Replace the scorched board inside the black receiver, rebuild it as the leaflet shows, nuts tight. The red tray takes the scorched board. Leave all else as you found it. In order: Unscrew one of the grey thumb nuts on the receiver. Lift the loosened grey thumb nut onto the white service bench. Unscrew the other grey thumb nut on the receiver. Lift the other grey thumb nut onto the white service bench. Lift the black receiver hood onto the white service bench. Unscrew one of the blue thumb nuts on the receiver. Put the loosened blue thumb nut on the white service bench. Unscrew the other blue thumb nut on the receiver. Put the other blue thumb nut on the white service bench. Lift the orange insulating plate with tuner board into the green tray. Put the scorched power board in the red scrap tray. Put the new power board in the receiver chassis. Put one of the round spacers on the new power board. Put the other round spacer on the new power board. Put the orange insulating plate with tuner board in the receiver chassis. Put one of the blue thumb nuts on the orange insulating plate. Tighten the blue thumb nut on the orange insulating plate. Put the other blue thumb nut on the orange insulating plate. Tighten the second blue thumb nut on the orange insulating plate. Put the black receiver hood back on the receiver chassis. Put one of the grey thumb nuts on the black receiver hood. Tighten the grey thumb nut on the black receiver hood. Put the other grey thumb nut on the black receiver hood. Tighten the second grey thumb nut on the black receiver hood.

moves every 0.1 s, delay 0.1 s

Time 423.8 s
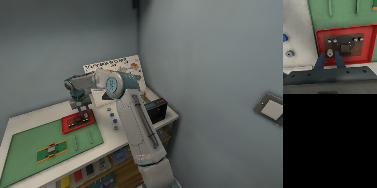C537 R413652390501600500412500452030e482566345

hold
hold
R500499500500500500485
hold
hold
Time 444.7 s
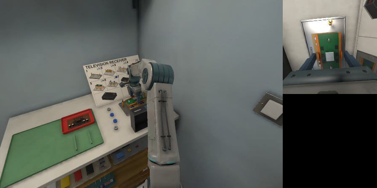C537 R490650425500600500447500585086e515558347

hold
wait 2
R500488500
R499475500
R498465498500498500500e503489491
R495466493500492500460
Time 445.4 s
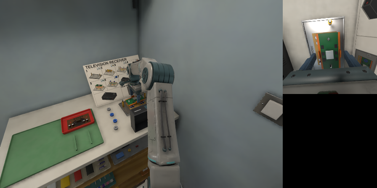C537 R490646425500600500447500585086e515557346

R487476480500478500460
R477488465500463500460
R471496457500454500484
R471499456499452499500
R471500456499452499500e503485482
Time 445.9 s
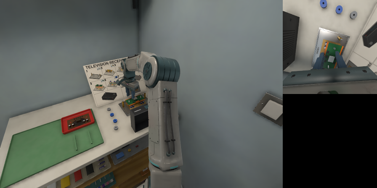C537 R482636413500600500416500554034e516548337

R470501456499452500500e504487484
R471500456500452500500e504488484
R471501457500453500500
R472508459499455500500
R476517464499461500500
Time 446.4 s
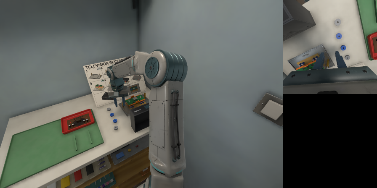C537 R468636392501600501403501474034e517541329

R484529477499474500500
R493535490500488500500
R498526498
R500511500
hold
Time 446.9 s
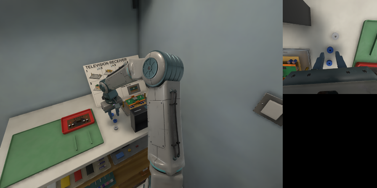C537 R461649381501600500421501439034e516543331

hold
hold
R500512500
R500524500
R500528500e499512515
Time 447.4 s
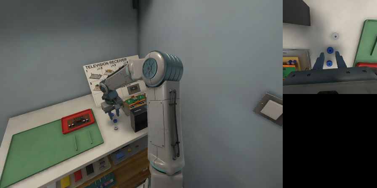C537 R461650382501600500421501439034e515544332

R500520500e500510512
R500510500e500505506
R500504500
hold
hold
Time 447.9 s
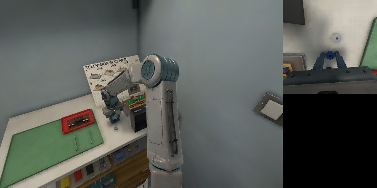C537 R461659382501600500421501439034e515547337

R500500500500500500487
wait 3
R500500500500500500496
hold
hold
R500487500
R500472500
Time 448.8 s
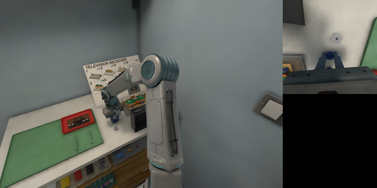C537 R461659381501600500421501439023e514547337

R501456500500499500500
R502451502499495500500
R506457511499478500500
R510470520499460500500e519505506
R514486527500448500500e523515518
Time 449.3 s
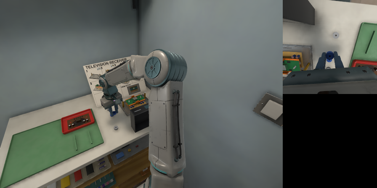C537 R461640383501600500428500430023e518541329

R515495529500445500500e522520523
R514500528500443499500e520522524
R514500528500443499500e519523523
R514501528500443500500e519524522
R515500528500444500500e518525521
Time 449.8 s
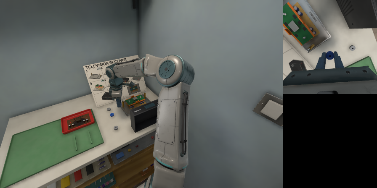C537 R468636396501600499514499401023e528551339

R514501528500443500500e516526520
R514500528500443500500e514527519
R514500528500443500500e512527518
R515501527500444500500e510526516
R513508525500449500500e507526515
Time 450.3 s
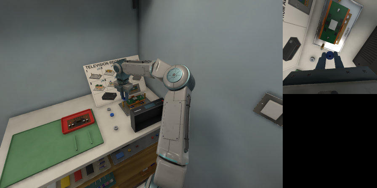C537 R476636410501600499590499456023e536564349

R511514521500457500500e505524514
R506512512500474500500e503516509
R502505505501489500500
hold
hold
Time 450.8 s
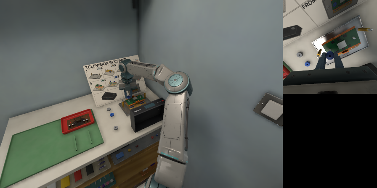C537 R480640418501600499599499514023e538573355

hold
R500508499500493500500
R500515499500487500500
R501516500499489500500
R501511501
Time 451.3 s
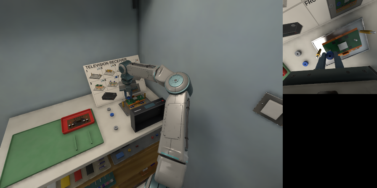C537 R480642419501600500598499520023e539574355

R500508500
R500506500
R500503500
hold
hold
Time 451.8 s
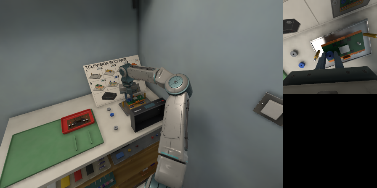C537 R480647419501600499596499527023e539576356

R500502500
R500504500
R500505500
R500504500500504500500
R500503500501524499500
R500503500500546499500e495492497
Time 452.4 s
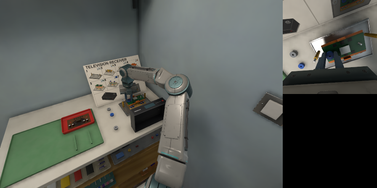C537 R480648419501600499597500525023e539577357

R500503500500559500500
R500503500500562500500
R500503500500563500500e490487494
R500503500500563500500
R500503500500563500500
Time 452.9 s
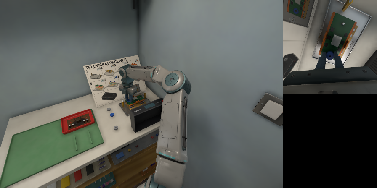C537 R480648419501600500579499438023e535571354

R500503500500563500500e489488495
R500503500500563500500
R500503500500563500500
R500503500500564500500e486489494
R500503500500564500500
